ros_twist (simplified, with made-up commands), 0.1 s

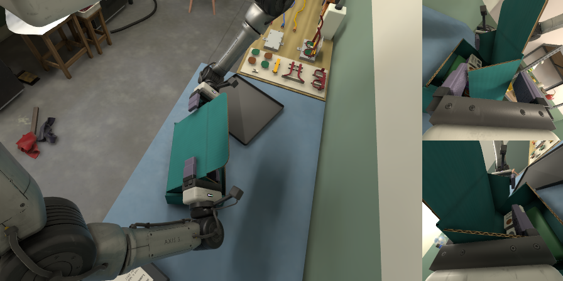R 216 -1 157, -64 77 7, 57 53 -63, 69. L 114 152 155, 50 -86 7, -70 -36 62, 90. Base. Camera 358 -226 723, -26 46 -85, 80 59 8

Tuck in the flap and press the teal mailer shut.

right_twist: {linear: {x: 0.000, y: 0.000, z: 0.000}, angular: {x: 0.00, y: 0.00, z: 0.00}}
right_gripper: {position: 0.067}
left_twist: {linear: {x: -0.053, y: 0.059, z: 0.110}, angular: {x: 0.33, y: -0.36, z: 0.09}}
left_gripper: {position: 0.089}
cmd_vel: {linear: {x: 0.000, y: 0.000}, angular: {z: 0.00}}
